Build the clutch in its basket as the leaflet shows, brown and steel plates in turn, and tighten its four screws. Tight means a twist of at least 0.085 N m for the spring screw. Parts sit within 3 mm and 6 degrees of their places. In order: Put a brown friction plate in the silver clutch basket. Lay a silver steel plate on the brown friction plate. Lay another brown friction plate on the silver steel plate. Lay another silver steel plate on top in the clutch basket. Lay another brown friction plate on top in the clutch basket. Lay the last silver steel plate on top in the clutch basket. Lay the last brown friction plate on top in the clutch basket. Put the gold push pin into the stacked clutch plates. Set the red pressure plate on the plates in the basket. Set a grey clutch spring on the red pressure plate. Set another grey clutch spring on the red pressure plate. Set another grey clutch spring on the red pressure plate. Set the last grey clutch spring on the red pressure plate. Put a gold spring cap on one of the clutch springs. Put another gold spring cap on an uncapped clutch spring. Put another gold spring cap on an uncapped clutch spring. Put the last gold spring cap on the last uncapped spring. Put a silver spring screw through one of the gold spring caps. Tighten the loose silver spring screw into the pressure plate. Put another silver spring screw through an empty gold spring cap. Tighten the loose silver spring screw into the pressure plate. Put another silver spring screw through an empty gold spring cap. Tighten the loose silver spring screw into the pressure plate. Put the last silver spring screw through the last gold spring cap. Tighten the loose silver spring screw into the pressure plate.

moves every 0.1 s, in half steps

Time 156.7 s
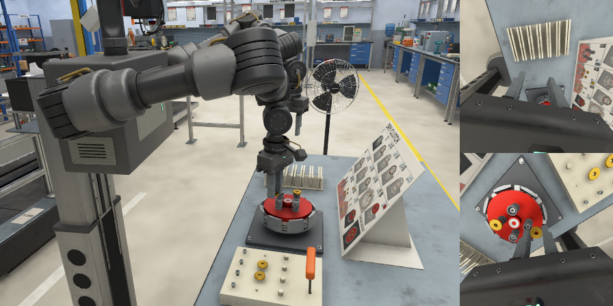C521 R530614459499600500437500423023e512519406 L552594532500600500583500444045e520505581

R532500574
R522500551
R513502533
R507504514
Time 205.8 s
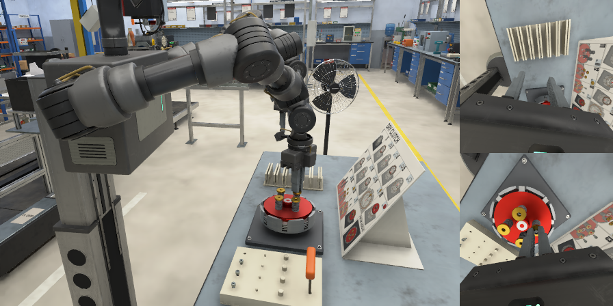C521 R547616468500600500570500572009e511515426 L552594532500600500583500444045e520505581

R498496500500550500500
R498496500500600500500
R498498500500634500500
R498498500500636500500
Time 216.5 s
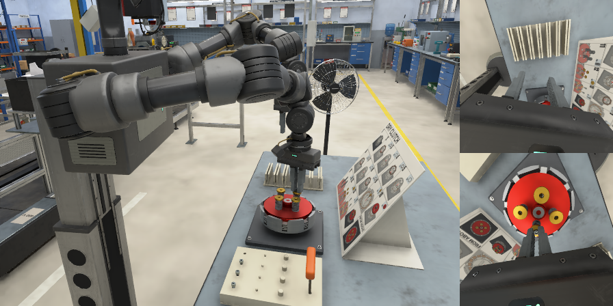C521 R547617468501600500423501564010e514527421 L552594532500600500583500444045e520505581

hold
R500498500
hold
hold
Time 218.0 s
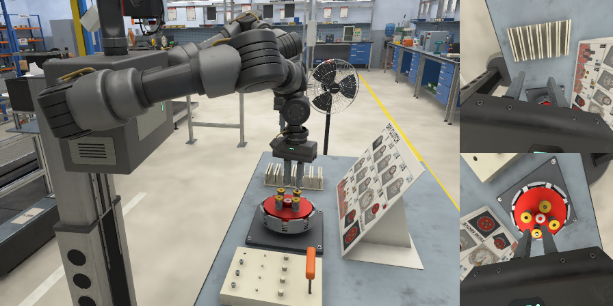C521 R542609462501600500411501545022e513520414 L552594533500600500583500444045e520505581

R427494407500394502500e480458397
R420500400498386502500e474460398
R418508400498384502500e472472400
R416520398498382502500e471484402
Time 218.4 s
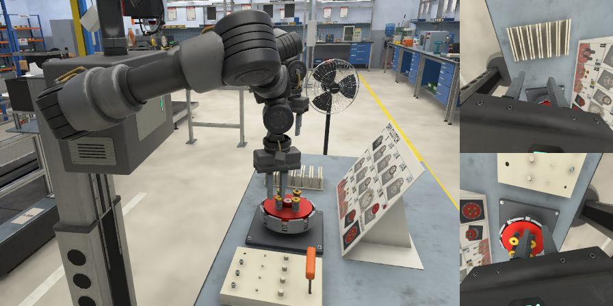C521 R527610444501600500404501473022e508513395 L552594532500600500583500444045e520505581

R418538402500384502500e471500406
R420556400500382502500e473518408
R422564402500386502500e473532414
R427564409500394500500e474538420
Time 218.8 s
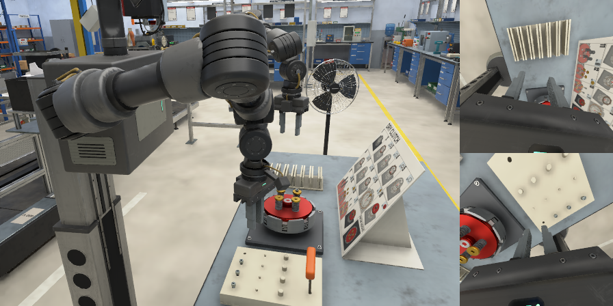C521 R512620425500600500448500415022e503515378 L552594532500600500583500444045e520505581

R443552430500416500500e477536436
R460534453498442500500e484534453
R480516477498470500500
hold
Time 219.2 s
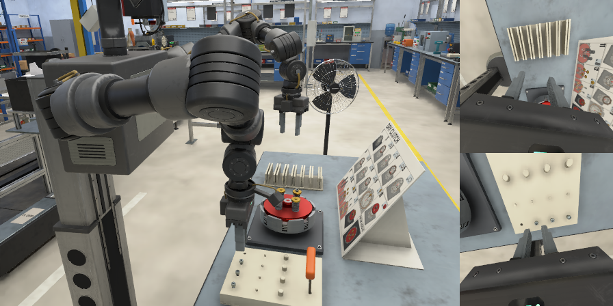C521 R505626417501600500480500402022e499521368 L552594532500600500583500444045e520505581

hold
hold
hold
hold
R500506500500488500500
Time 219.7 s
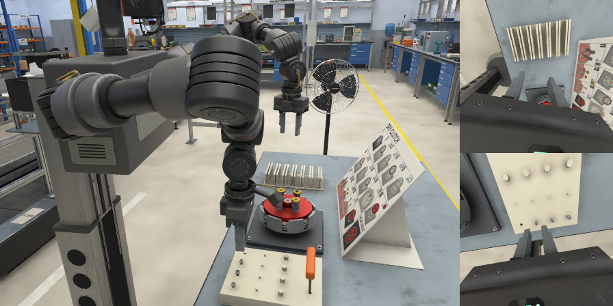C521 R505626417501600500480500402022e499521368 L552594532500600500583500444045e520505581

R500514500500474500500
R498526500500456502500
R498534500500448502500
R500542500500458500500e506548494
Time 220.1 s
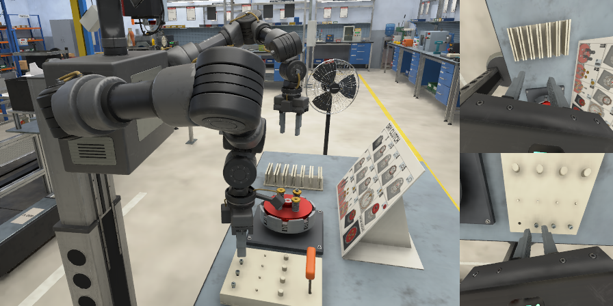C521 R505631417500600500508500400022e500525368 L552594532500600500583500444045e520505581

R500542500500476500500e503556488
R498534500
R500522500500498500500
hold
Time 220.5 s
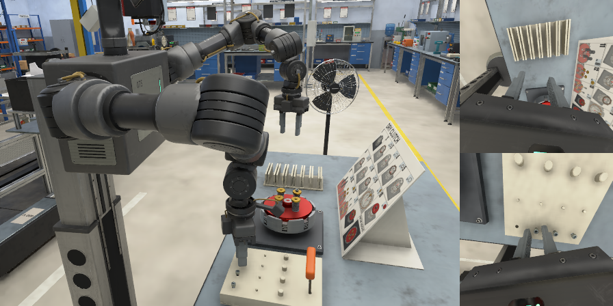C521 R505637417500600500514500401022e501533367 L552594532500600500583500444045e520505581

R500504502500500498478
hold
hold
hold
hold
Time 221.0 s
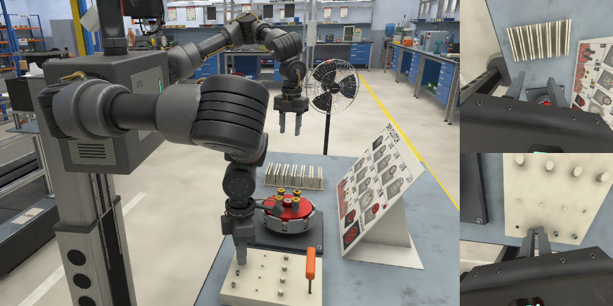C521 R505637417500600500514500401009e501534367 L552594532500600500583500444045e520505581

hold
hold
hold
R500502498
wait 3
R500492498
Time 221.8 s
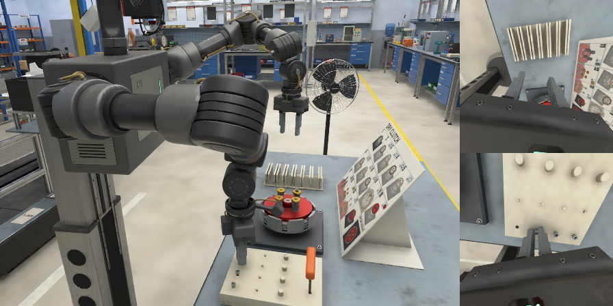C521 R505637417500600500514500401009e501534367 L552594532500600500583500444045e520505581

R500478498
R500454500500498500500
R502434504500494500500
R507418514500484502500
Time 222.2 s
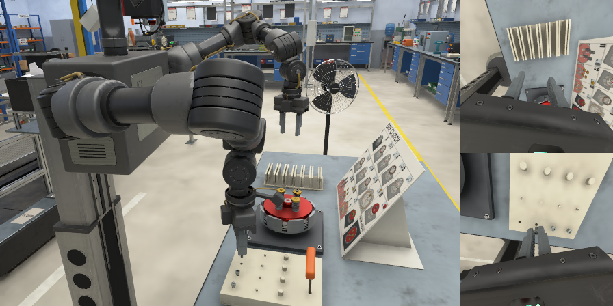C521 R505628417501600500517500401009e500528366 L552594532500600500583500444045e520505581

R512414523500470502500
R521412541500450502500e501424534
R530416554500432500500e506426548
R539430567500412500500e513436565
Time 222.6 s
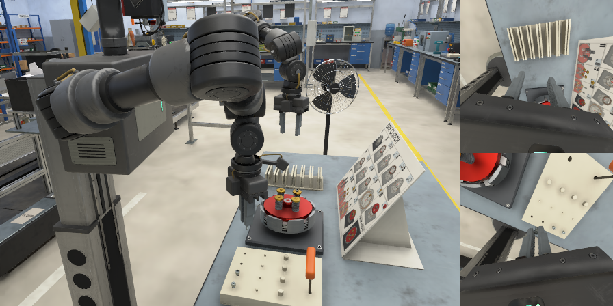C521 R510612425500600500549500413009e499514372 L552594532500600500583500444045e520505581

R544448579500400500500e519456573
R546472585500392500500e526474582
R549486587502388500500e529488586
R548498585502388500500e527492588
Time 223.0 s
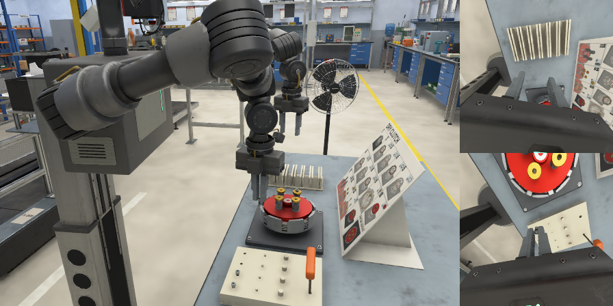C521 R519607441500600500594500466009e504508387 L552594532500600500583500444045e520505581

R546500583502388500500
R546500583500388498500
R546500585500388498500
R546500583500392500500
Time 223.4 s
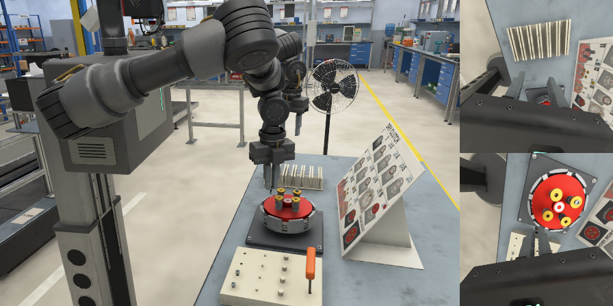C521 R528607456500600500593500536009e508507404 L552594532500600500583500444045e520505581

R544500579502398500500
R539500567502410500500
R530500554502428498500
R521500537500450498500
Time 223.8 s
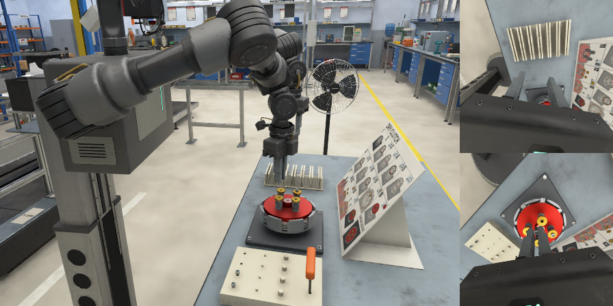C521 R535607468500600500561500580009e509507419 L552594532500600500583500444045e520505581

R512500523500468498500
R507504510500484500500
R502508504
R500508500
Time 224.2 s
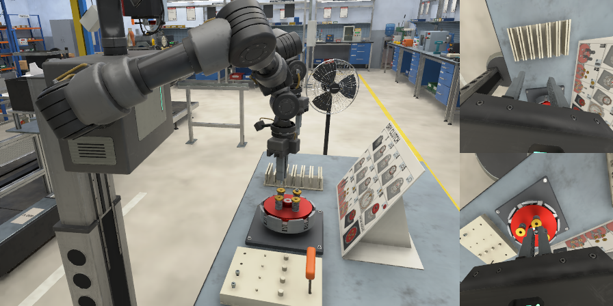C521 R536608471500600500552500586009e509507423 L552594532500600500583500444045e520505581

R500508498
hold
R498502500
hold
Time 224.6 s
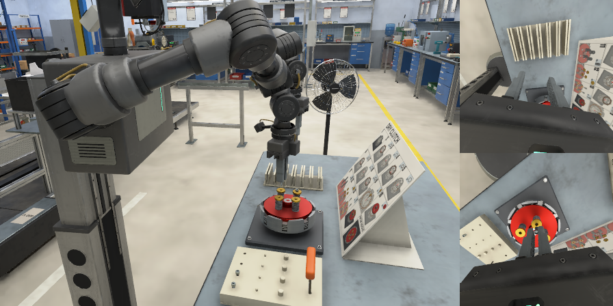C521 R536609470500600500552500585009e509508423 L552594532500600500583500444045e520505581

hold
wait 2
R500502500
R502504500
R502508498
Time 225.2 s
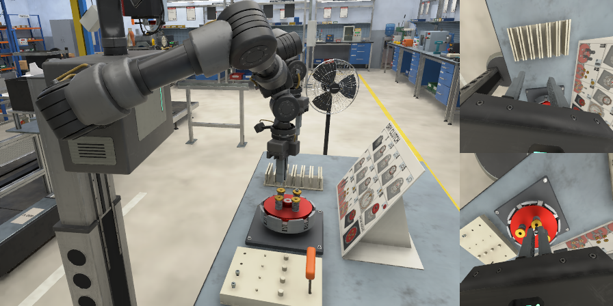C521 R536609470500600500552500585009e509508423 L552594532500600500583500444045e520505581

R500510498
R500512500
R500512500
R500510500
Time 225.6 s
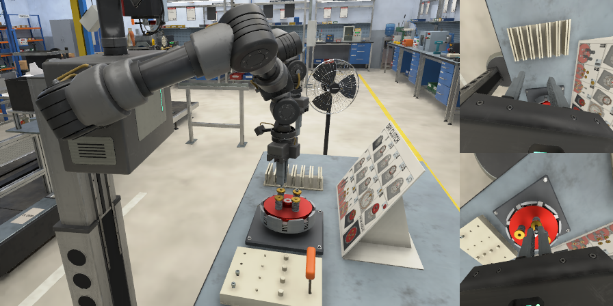C521 R536612470500600500552500585009e509510423 L552594532500600500583500444045e520505581

R500508500
R498506500
R500506500
R498506498
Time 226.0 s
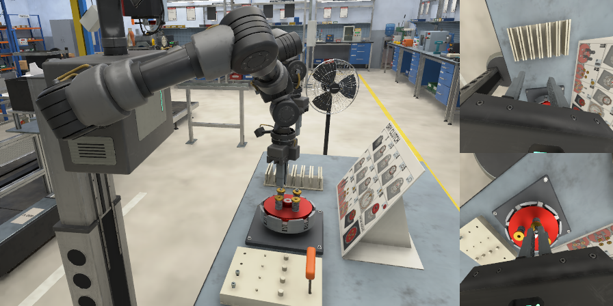C521 R536613470500600500552500585009e510511423 L552594532500600500583500444045e520505581

R500506498
R500506500
R500506500
hold
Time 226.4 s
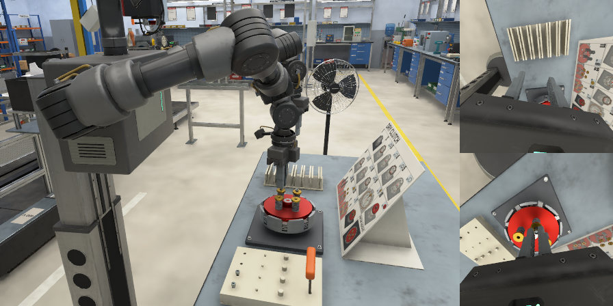C521 R536614470500600500552500585009e510511423 L552594532500600500583500444045e520505581

R498504500
R500506500
R500506500
R500506500
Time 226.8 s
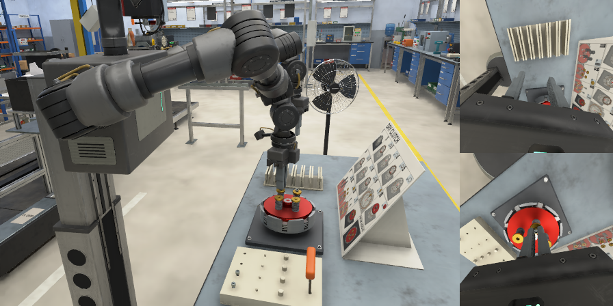C521 R536615471500600501552500585008e510512423 L552594532500600500583500444045e520505581

R500504498
R500506498
R500500500
hold
hold
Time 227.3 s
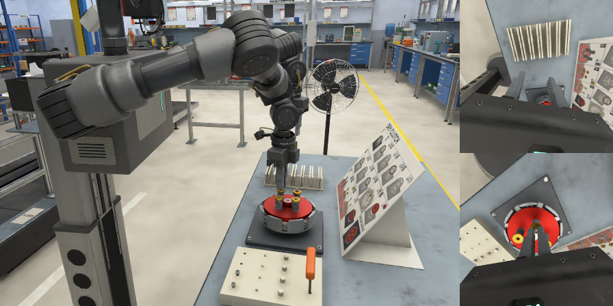C521 R536615471500600500552500585008e510512424 L552594532500600500583500444045e520505581

hold
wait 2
R500500500500550500500
R500500500500600500500
R500500500500634500500
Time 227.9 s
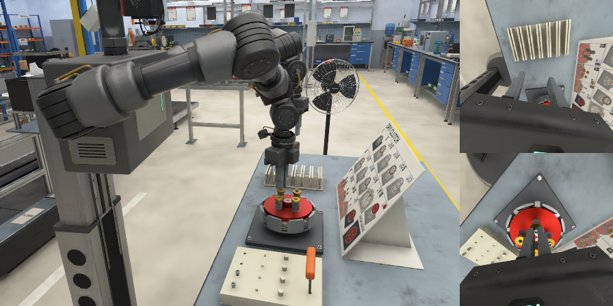C521 R536615470500600500574500568008e511514422 L552594532500600500583500444045e520505581

R500500500500638500500
R500500500500638500500
R500500500500638500500
R502500500500638500500
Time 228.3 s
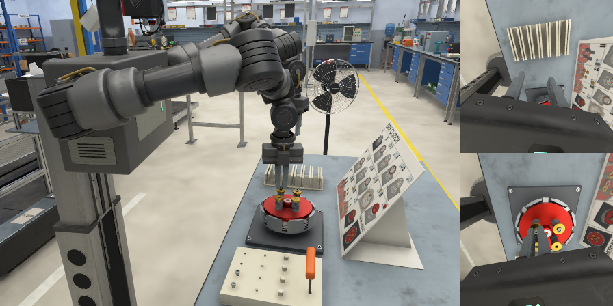C521 R536615470500600500599500485008e513521419 L552594532500600500583500444045e520505581

R502500500500638500500e505524490
R502500500500638500500e502510496
R502500500500640500500e500498498
R502500500500638500500e500500498
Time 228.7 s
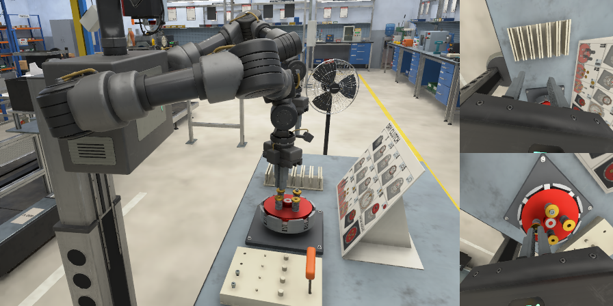C521 R536615471499600500550501413008e513524418 L551594532500600500583500444045e520505581

R504500500500638500500e500498498
R504500500500638500500e500502502
R504500500498640500500e500498500
R504500498498638500500e500502500
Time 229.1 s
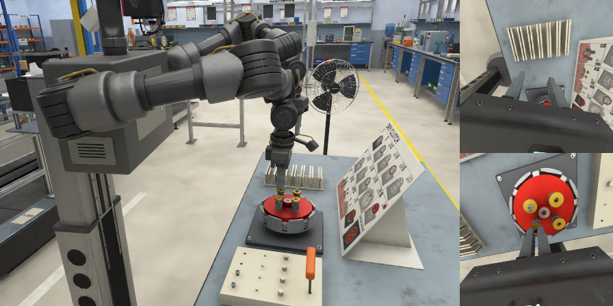C521 R536615471499600501463501407008e514524418 L551594532500600500583500444045e520505581

R504500498498638500500e500498500
R504500498498638500500e498494504
R502500498498638500500e500498500
R502500498498638500500e498494502
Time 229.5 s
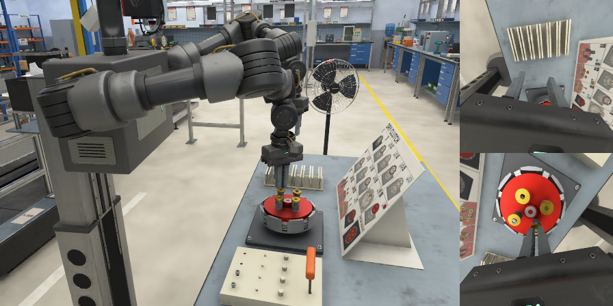C521 R536615471499600501405500470008e513524418 L551594532500600500583500444045e520505581

R502500498498638500500e500500500
R502500498498638500500e498494502
R502500496498638500500e500502500
R502500498500638500500e500498500
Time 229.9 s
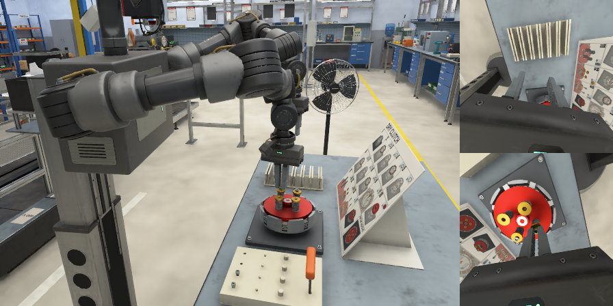C521 R536615471500600501417499556008e513524418 L551594532500600500583500444045e520505581

R500500498500630500514
R500500498500588500509e502506496
hold
hold
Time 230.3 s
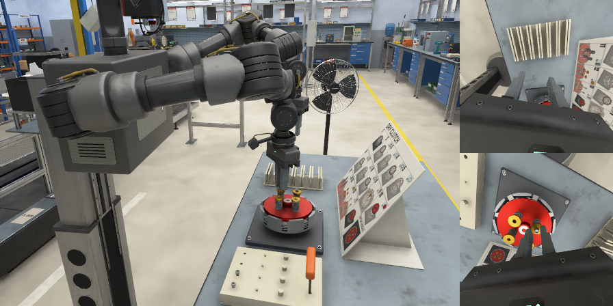C521 R536615470500600501465499594017e514525417 L552594532500600500583500444045e520505581

R498500500500500500500
hold
hold
hold
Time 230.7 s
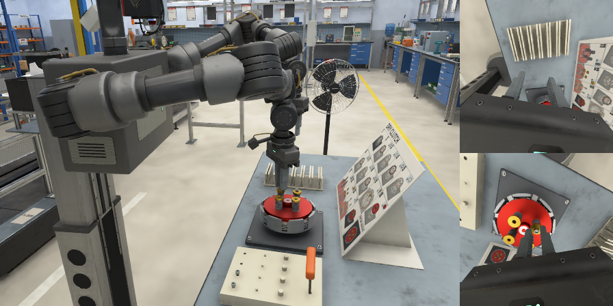C521 R536615471500600501465499594017e514525417 L552594532500600500583500444045e520505581

R500502500500450500500
R500502500500402500500e495476512
R498502502500368500500
R498500502500364500500
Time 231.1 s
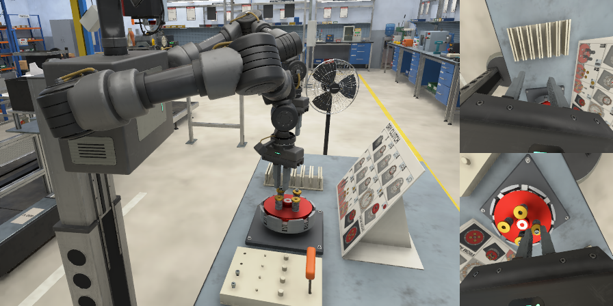C521 R536616471500600501417499556017e513522419 L552594532500600500583500444045e520505581

R498500502500362500500e491466517
R500500500500362498500
R500500498502362498500
R498500500502364500500e489466519
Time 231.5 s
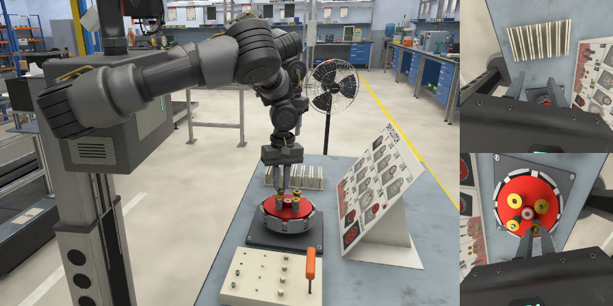C521 R536616471500600501404500471017e511516422 L552594532500600500583500444045e520505581

R500500500500362500500e491474515
R500498500500364498500
R500500500500364498500e498496502
R500500500500364500500e498496502
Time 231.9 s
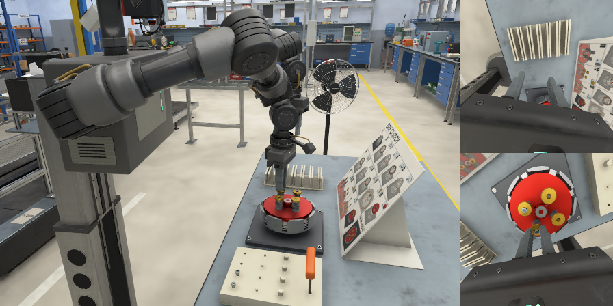C521 R536616471500600500462500408017e510512424 L552594532500600500583500444045e520505581

R500500498500362500500e500500498
R500500498502362500500e502502496
R500500500502362500500e500498498
R498500500500362500500e500500500
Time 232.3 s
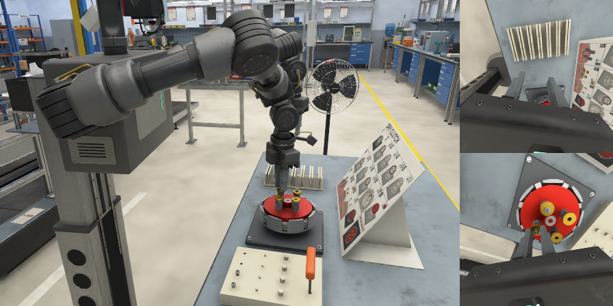C521 R536616471499600501548501412017e510512424 L552594532500600500583500444045e520505581

R500500500500362498500e500502500
R500498500500362498500e500500498
R500500500502362500500e500500498
R500500500500364500500e500500500
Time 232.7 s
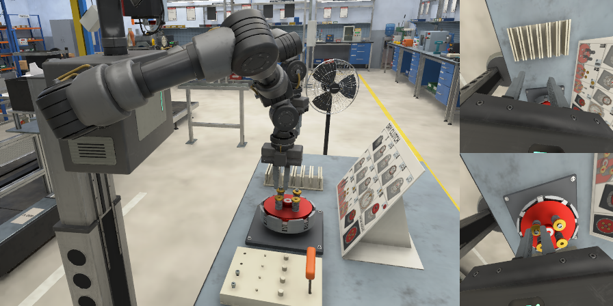C521 R536616471500600501598500483017e510512424 L552594532500600500583500444045e520505581

R500500500500364500500e500500500
R500500500500362500500e500500500
R500500500500362500500e500500498
R498500500500372500483
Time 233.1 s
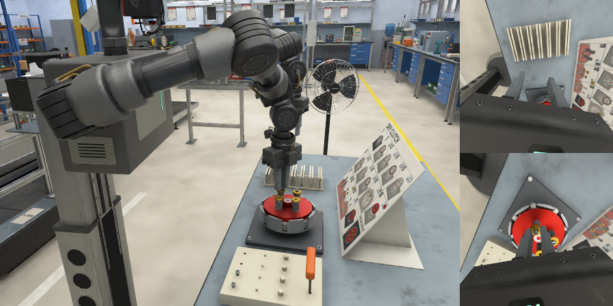C521 R536616471500600500576500566017e510512424 L552594532500600500583500444045e520505581

R500500500502414500500e498496500
hold
R498500500500492500500
hold
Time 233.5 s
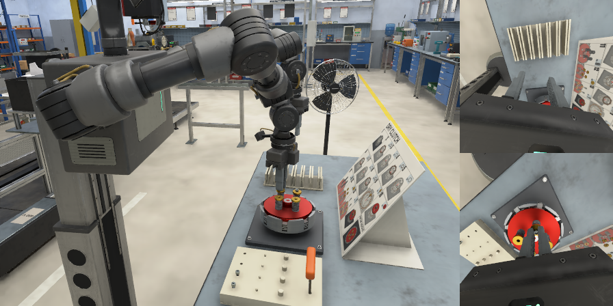C521 R536616471500600500555500583009e510511425 L552594532500600500583500444045e520505581

hold
hold
hold
hold
R500500500500550500500
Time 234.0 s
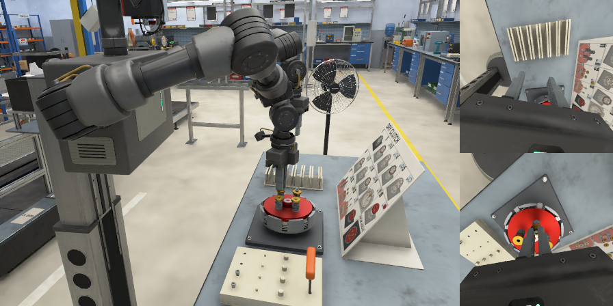C521 R536616471500600500556500583009e510511425 L552594532500600500583500444045e520505581

R500500500500600500500
R500500500500634500500
R500500500500638500500
R500500500500640500500
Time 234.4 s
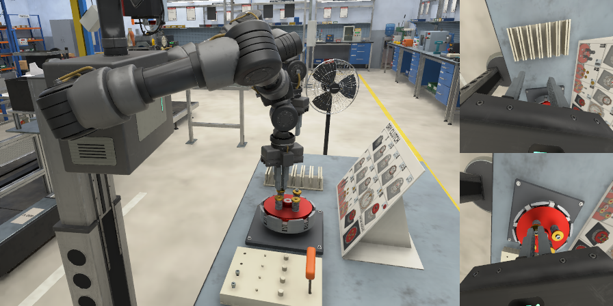C521 R536616471500600500599500515009e512516422 L552594532500600500583500444045e520505581

R500500500500640500500
R500500500500638500500
R500500500502636500500
R500500500500636500500e505522490
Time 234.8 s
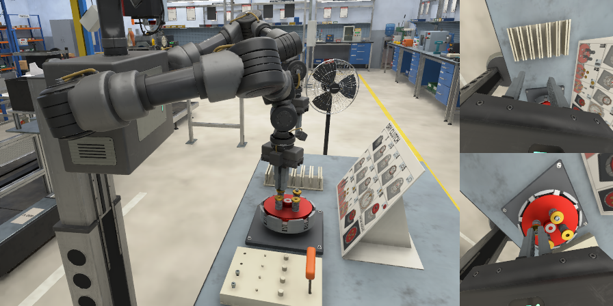C521 R536616471500600500573500432009e513523419 L552594532500600500583500444045e520505581

R500500500500638500500e502508498
R500500500500638502500e500498500
R500500500500638500500e500502498
R500500500500640500500e500500500
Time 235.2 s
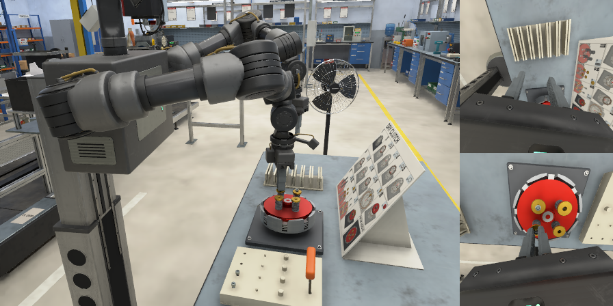C521 R536616471500600501493501400009e514524418 L552594532500600500583500444045e520505581

R500500500500640500500e500502502
R500500500500638502500e500498500
R500500500500638502500e500500502
R500500500500638502500e500500502
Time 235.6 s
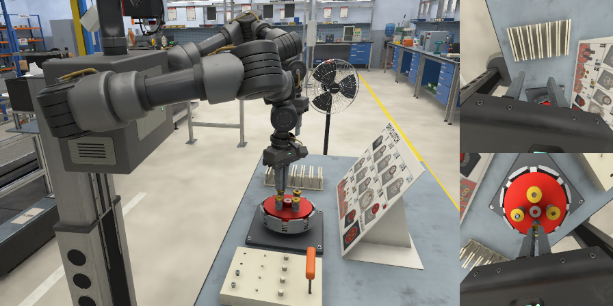C521 R536616471500600501417500444009e514524418 L552594532500600500583500444045e520505581

R500500500498638500500e500500500
R500500500498638500500e500502502
R500500500500638500500e500500502
R500500500500638502500e500502500
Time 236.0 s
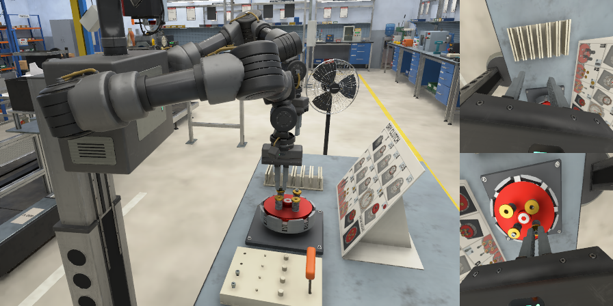C521 R536616471500600500404500529009e514525418 L552594532500600500583500444045e520505581

R500500500500638502500e500498500
R500500500500638502500e500502502
R500500500500628500514
R500500500500588500509
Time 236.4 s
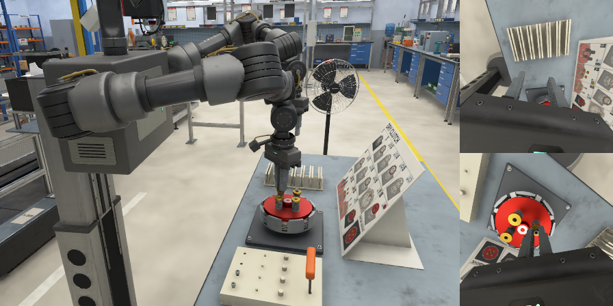C521 R536616471500600501459499591018e514525418 L552594532500600500583500444045e520505581

R500500500500542500500
hold
hold
hold
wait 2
